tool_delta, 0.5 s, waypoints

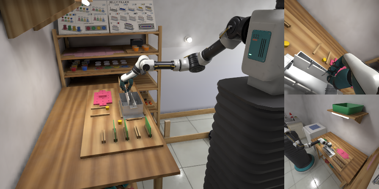R -111 482 1196, -10 99 12, -98 -8 -16, 0, tips 14 39 124, 23 51 126, 6 52 125, -10 43 56, -21 40 53. Base. Camera 630, -1 39 92, 100 2 0

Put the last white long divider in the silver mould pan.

R502499514t503517494i498490496m500492496r500499499l501500500 B500500500
